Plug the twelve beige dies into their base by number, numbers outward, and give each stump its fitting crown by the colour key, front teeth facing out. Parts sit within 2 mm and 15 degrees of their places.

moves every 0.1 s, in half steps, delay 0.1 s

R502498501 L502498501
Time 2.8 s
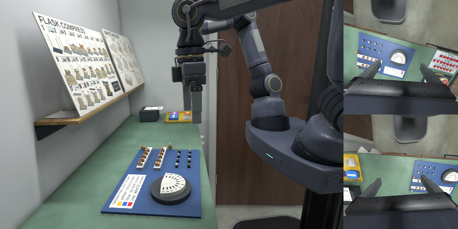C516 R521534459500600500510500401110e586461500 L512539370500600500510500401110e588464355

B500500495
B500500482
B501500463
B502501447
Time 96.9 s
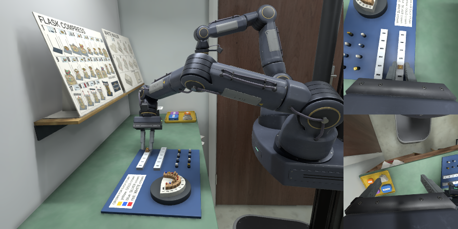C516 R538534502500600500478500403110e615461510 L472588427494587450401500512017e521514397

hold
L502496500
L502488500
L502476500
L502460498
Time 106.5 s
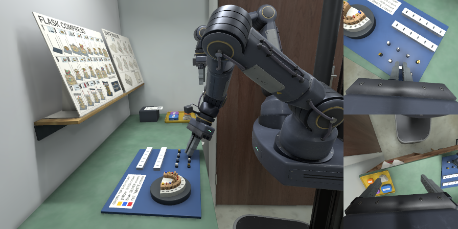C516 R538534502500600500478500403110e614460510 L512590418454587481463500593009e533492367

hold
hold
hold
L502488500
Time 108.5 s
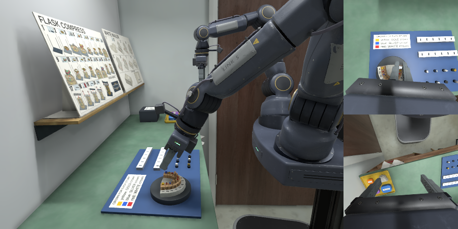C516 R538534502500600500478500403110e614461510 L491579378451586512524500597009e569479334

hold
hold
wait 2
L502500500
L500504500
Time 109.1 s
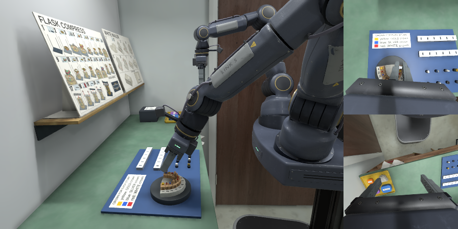C516 R538534502500600500478500403110e614461510 L491581378451586512524500597009e567480334

L500506500
hold
L502504498
L502504500
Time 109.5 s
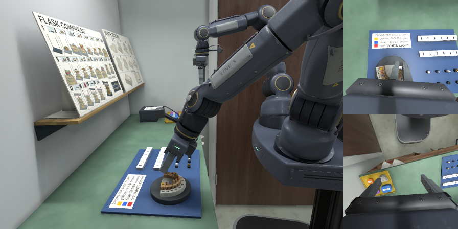C516 R538534502500600500478500403110e614461510 L491581378451586512524500597009e567480333

L504506500498500498500
L504512500
L502510500500500500500
L502510500
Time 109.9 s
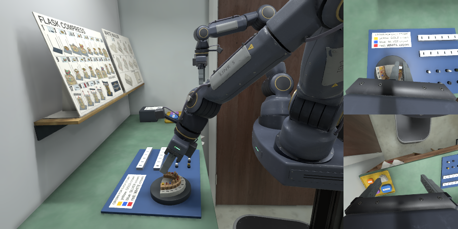C516 R538534502500600500478500403110e614461511 L491582378451587511524501597009e566481333

hold
hold
L502504500500500498510
L502498500500500498506
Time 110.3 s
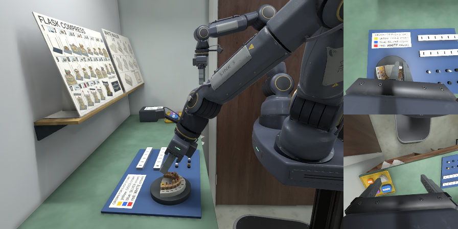C516 R538534502500600500478500403110e614461511 L491582378451586511524501597009e566481333

hold
hold
hold
hold
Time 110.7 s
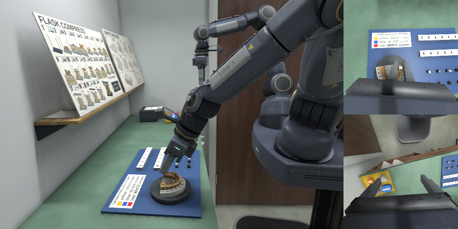C516 R538534502500600500478500403110e614461510 L491582378452587511524501597015e566481334

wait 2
L502484500
L502472502500500500497
L507468514500498500500
L516474531500496500500
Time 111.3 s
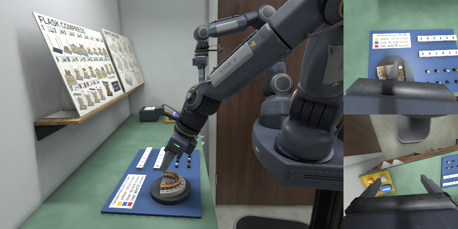C516 R538534502500600500478500403110e614461510 L491579378452587511524500597015e568479334

L527482557500492500500
L537488580500488500500e476490529
L546496600500486500500e456502531
L550502609500484500500e436514538
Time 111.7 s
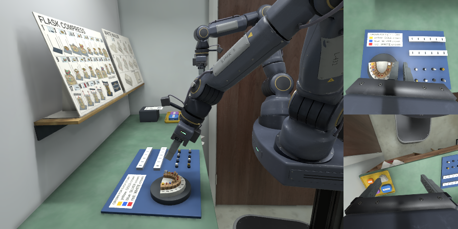C516 R538534502500600500478500403110e614461510 L496575389451587509518500598012e567476339

L553510615500484500500e417524551
L550514611500484500500e409530563
L548520603500484500500e408536575
L541526586500486500500e420536577
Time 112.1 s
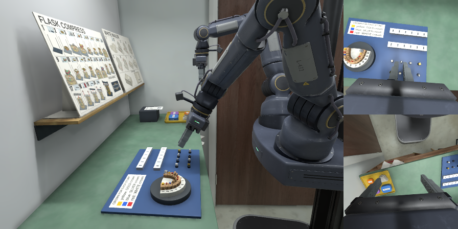C516 R538534502500600500478500403110e614461510 L506577413450587503507501600012e551480350

R502498500 L529530560502490500500e437534564
L520532539502494500500e455532547
L509530518
L504526506
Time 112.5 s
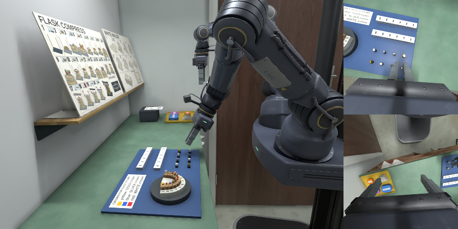C516 R538534502500600500478500403110e614460510 L513583426450587499500500600012e537487363

L502514500
hold
hold
L502508498500502500500
